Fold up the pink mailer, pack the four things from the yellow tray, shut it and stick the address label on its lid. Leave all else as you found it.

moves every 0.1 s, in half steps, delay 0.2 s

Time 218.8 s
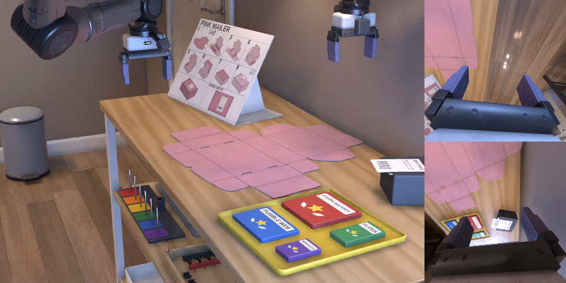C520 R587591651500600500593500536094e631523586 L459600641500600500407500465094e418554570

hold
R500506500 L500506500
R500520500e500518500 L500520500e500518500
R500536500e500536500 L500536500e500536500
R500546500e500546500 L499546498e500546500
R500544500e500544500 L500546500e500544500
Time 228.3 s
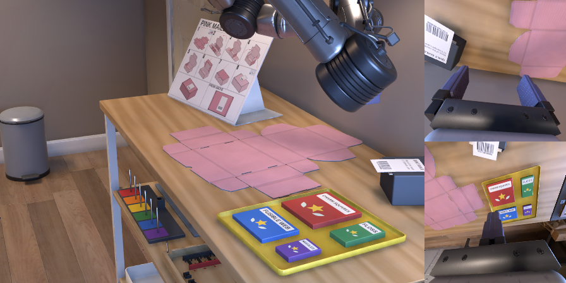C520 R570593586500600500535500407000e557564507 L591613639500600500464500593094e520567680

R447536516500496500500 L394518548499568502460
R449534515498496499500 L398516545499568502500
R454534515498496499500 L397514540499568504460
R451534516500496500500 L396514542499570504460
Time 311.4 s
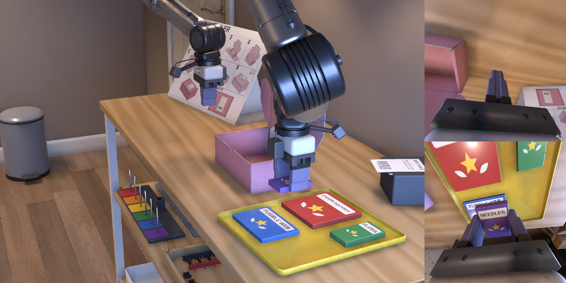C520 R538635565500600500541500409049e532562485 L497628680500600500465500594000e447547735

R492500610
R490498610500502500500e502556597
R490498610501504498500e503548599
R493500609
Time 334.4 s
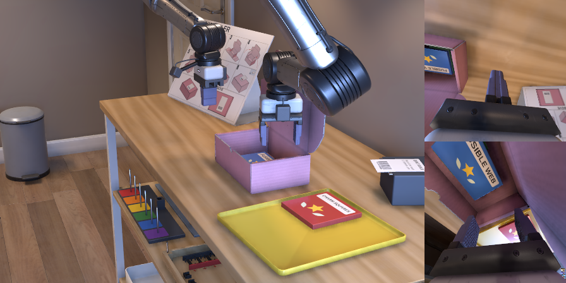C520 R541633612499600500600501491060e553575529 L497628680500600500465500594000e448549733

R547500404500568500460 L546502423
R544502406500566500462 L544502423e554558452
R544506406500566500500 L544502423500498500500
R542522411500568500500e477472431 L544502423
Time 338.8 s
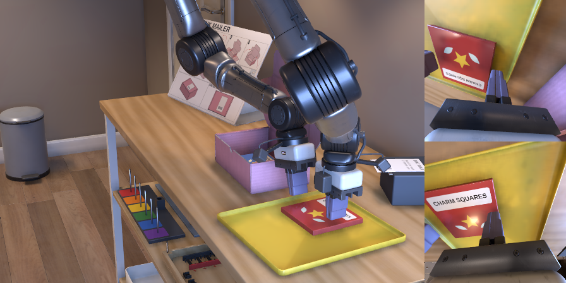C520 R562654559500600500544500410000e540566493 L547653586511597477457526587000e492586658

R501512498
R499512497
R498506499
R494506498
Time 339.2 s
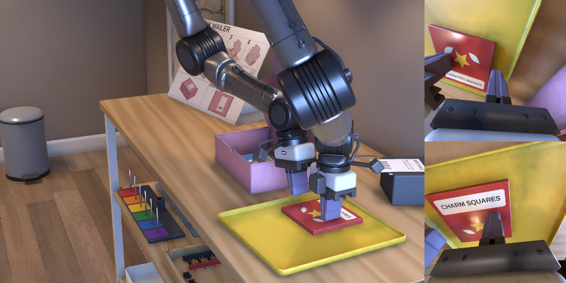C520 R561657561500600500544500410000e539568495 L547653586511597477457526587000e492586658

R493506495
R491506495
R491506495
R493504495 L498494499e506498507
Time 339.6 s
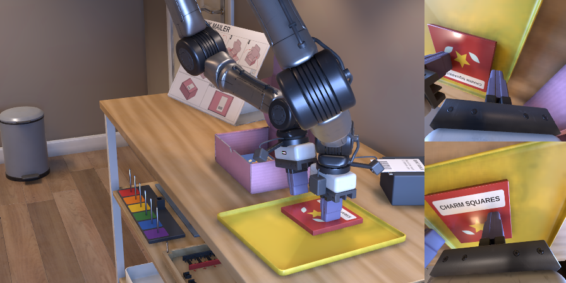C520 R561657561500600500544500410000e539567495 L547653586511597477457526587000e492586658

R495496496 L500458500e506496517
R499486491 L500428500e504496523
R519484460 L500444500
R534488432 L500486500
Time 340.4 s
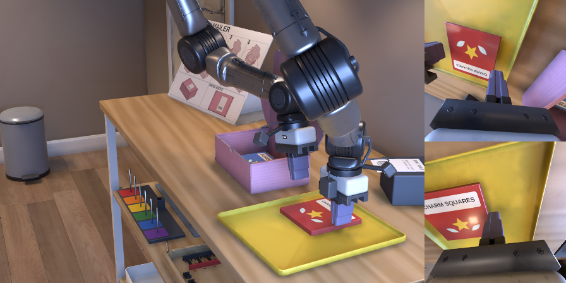C520 R565654550500600500544500410000e540561488 L548651586511597477457526587000e493586659

hold
hold
R499512502500502500500 L500510500
R499522504 L500522500500502500500
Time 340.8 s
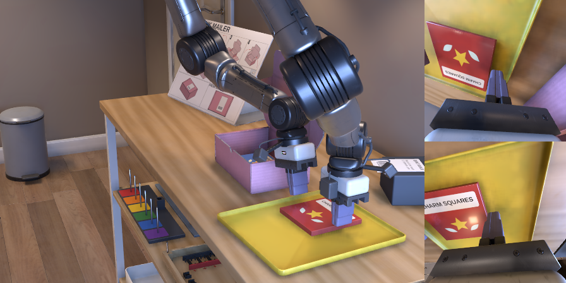C520 R565654550500600500544500410000e540561488 L547653586511597477457526587000e493586658

R497526503 L499526502
R497522503 L499522502
R496514505 L503514497
R496506509 L505506491
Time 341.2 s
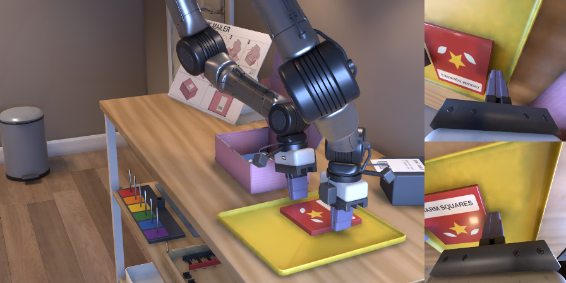C520 R564658551500600500543500410000e539564490 L547658586511597477458526587000e493586656

R496500509 L506500489
R496500509 L504498491
R497500507
L502498494
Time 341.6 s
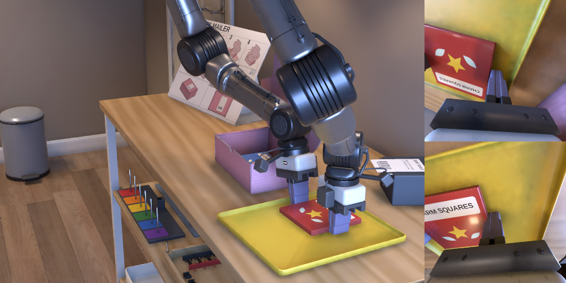C520 R564659552500600500543500410000e539565491 L548659585510597477458526587000e494586654

hold
hold
R496490505 L502490494
R496476505 L502474494e506498513
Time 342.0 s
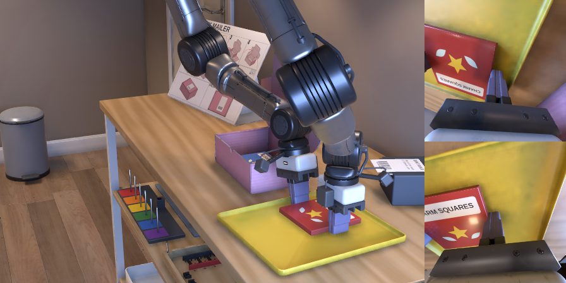C520 R564659552500600499543499410000e539565492 L548659585510597477458525587000e494586654

R498446506502502501500 L504444495
R497418507 L505416498499502497500
R492406516502502501500e517462472 L500406506
R485414533 L494412521498504499500
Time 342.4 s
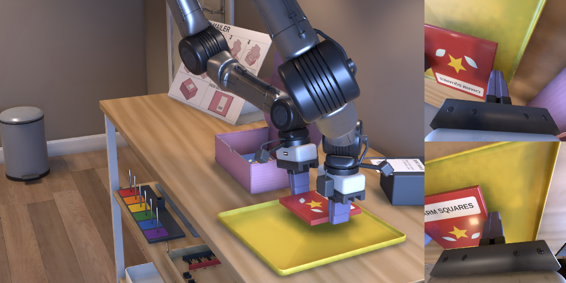C520 R563649552501600499542499409000e540560487 L548648585511597477459525588000e494585658

R475438559502502501500 L483436549
R466462583 L473460571e477498579
R458482595504502501500 L466482585501502503500
R459494598504502501500 L467494588503504503500
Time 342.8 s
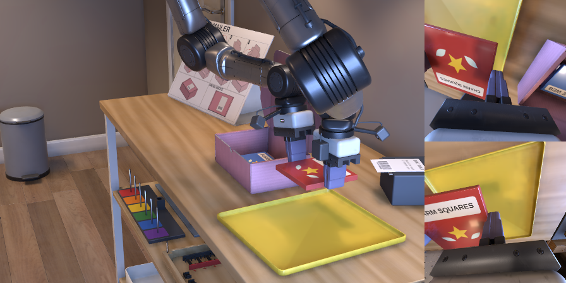C520 R559635562501600499541498409000e542560488 L544635595510597477460525588000e491585671

R461498597502502501500 L467498586506504502500
R461498597502502501500 L466498585506502502500
R459498598 L467498588506502502500e468480573
R459498596502502501500 L467498586506502502500e468476573
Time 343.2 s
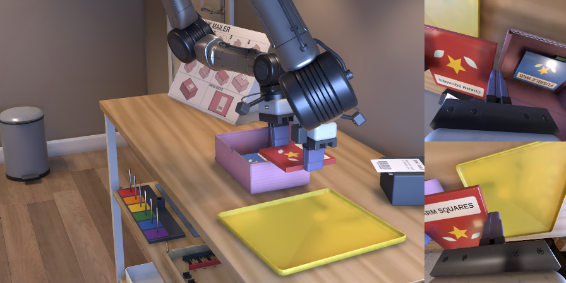C520 R550635584500600499539499408000e540572503 L536634617507598483462519590000e484583688

R461498598 L467498588506502502500e465474570
R459500596502502501500 L466498585505502504500
R459498596504502501500e490530588 L467498586507502503500
R459500596504502501500e490526588 L467500586507502503500
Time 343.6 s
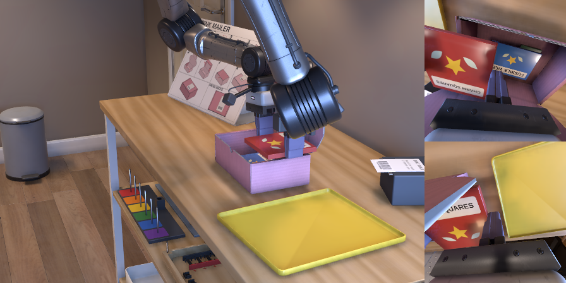C520 R543635601501600499538499407000e538581520 L530634634505599487463514592000e476577703

R463508591502502501500 L470510580506502502500
R466518579 L471518570506502502500
R479512550 L483514539
R492504521 L496504509500502500500
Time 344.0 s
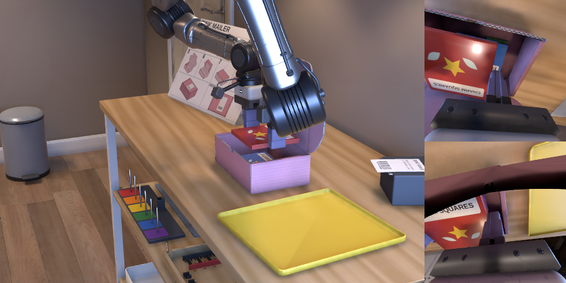C520 R536637618500600499536499407000e535586537 L523636652502600493464507593000e468571714

hold
R498498506
L501498496
R500498504 L505498493
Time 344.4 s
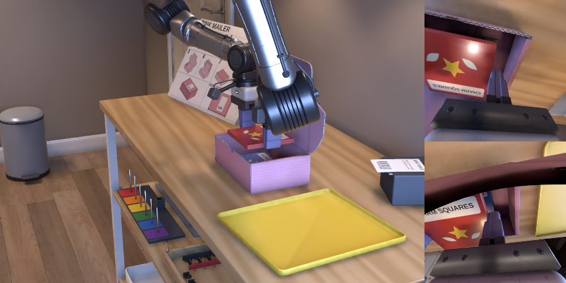C520 R535638620500600499536499407000e534586539 L522637654502600494464506593000e468570715

R504498501 L508498490
R504522500 L509522488
R501566503 L505568491
R497580503 L501580492
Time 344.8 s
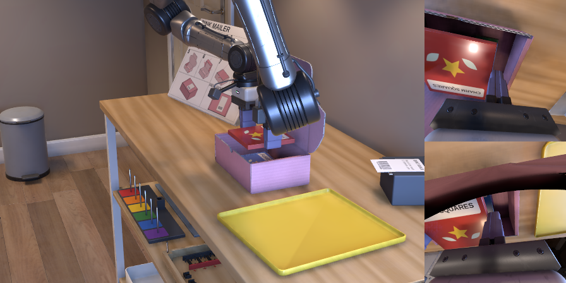C520 R536639620500600499536499407000e534586539 L523638653502600494464506593000e468571714

R496552505 L500552494e505512482
R500526506 L504526495e505504491
R500518506 L504518495e505504493
R497514501 L499514497
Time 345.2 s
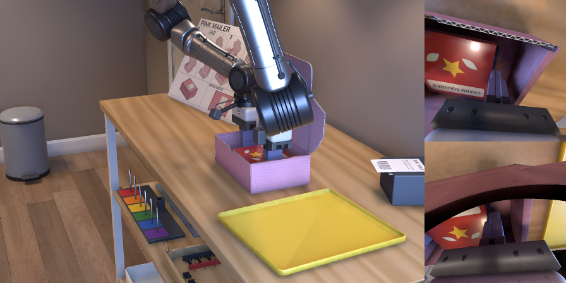C520 R536652620500600499536499407000e532587541 L523651653502600494464506593000e469574710

R501506492 L495506507
R506500489 L496500511
hold
L499500502
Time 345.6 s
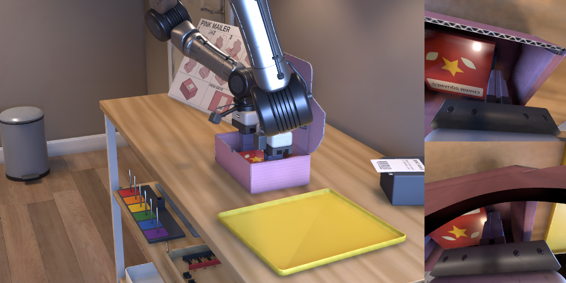C520 R536654618500600500536500407000e531587539 L522653654502600493465507593000e468574710

hold
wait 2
R499454497e513494488 L498456499
R499408497e522490481 L497412501
R499390502e522490487 L495398513
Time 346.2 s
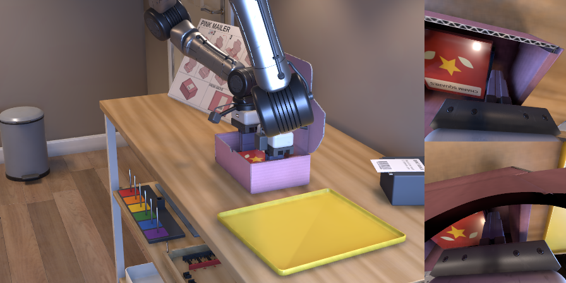C520 R536653618500600500536500407000e532586538 L522652655502600493464507593000e468573712

R498392506 L487408527
R496392511506502500500 L477430555
R498390516515502499500 L471456581
R497390518519502501500 L465474594
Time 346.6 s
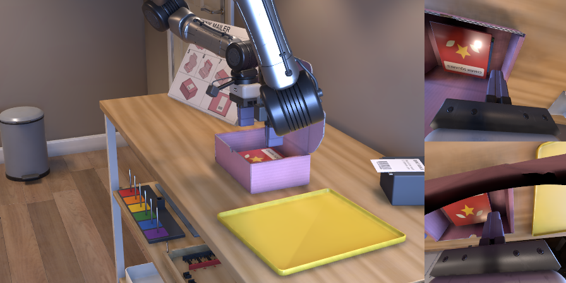C520 R536630618500600501536501407000e536585536 L520631659503600493464507593000e464564722

R497392518519500501500e518494509 L463482597499498504500
R499392519518500498500e521494517 L465484598495494513500
R501390520518502498500e518494526 L472480596493492525500
R501390520519502501500e522492532 L505474583492490533500
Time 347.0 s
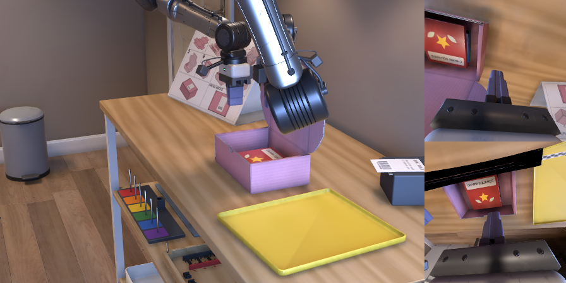C520 R535603623501599516536515408000e540584538 L512625681499600492462507592000e454550734

R508396524519502501500e553476535 L544470566489490534500
R533418538517500500500e587454535 L576468542489490534500
R557448554515500499500e598440531 L587468518490490533500
R569490556e569454522 L582474475491492529500
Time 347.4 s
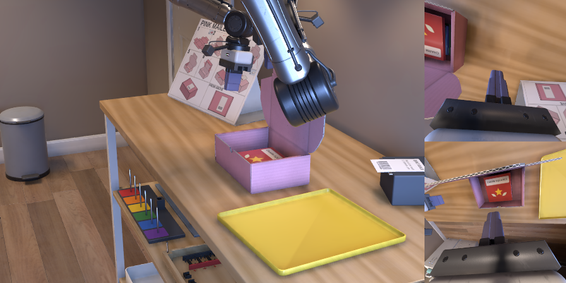C520 R537584627501596528534526410000e551578545 L516620695478596485455504589000e462545737

R566524551e532476517 L563484447493494523500
R540526530 L533494457
R515510512 L510498485
L498500499500500500500
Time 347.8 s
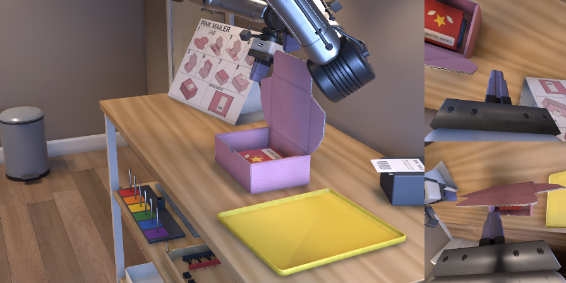C520 R550584638501595532535530411000e560572549 L532615689461589477450500587000e478551731

hold
R501502498
R497514503 L497500501501500498500
R495524507 L493500502501500496500
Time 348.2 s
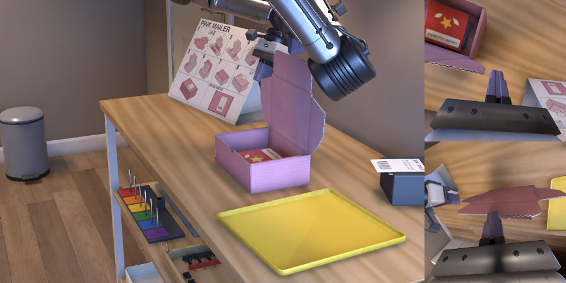C520 R551584639501594533535530411000e560572549 L532615689461589477450500587000e478552731

R493520506 L493500502501500496500
R494510500 L493500502501500496500
R481510493 L493500502502500494500
R468510488 L491500501
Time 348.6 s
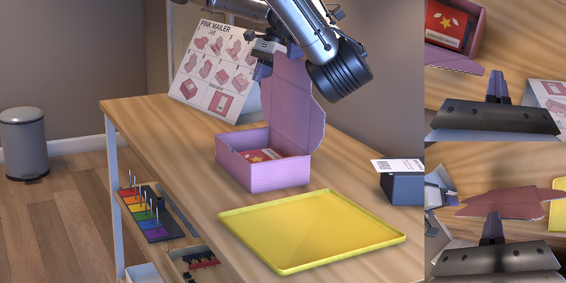C520 R550587639501594533535530411000e558573548 L531615689463590478450501587000e476551731

R463512486 L496500500501500498500
R463514486501502498500
R451524482504504489500
R440532477509508482500
